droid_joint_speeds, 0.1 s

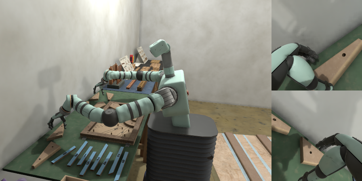R joints 77 56 -51 80 75 -85 75, 696 -264 64, -1 0 -100, 98 -17 -1, 77, tips 13 -6 105, 18 84 106, 4 84 105. L joints 74 51 -45 67 69 -80 67, 725 307 37, 0 0 -100, -97 -25 1, 64, tips 13 -1 105, 18 -77 105, 3 -78 106. Torso joints 145. Base. Camera 73 1218 638, 18 -93 -32, -98 -21 4

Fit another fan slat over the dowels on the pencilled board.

[0.00, 0.00, 0.00, 0.01, 0.00, 0.00, 0.01, 0.04, 0.000, 0.000, 0.000, 0.000, 0.000, 0.000, 0.000, 0.000, 0.000, -0.14, -0.03, -0.02, 0.02, -0.20, 0.23, 0.02, 0.25, -0.001, -0.036, 0.000, 0.000, 0.032, 0.000, 0.000, 0.027, 0.000, 0.000, 0.000, 0.000, 0.00]
